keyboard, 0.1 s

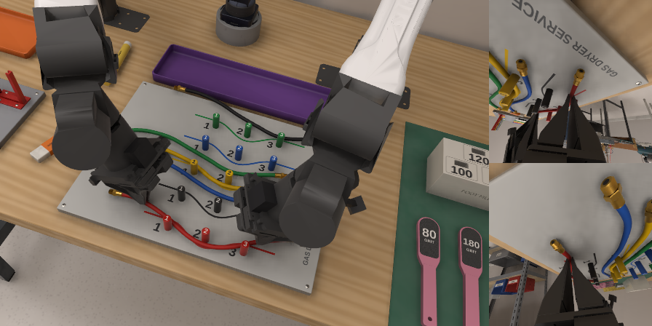R -107 546 315, 48 85 -23, 44 0 90, 5. L 82 544 254, -52 85 -5, 13 2 -99, 4. Camera 1372, 8 81 58, 100 -10 0

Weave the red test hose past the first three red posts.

R> z12 L> s1 x4
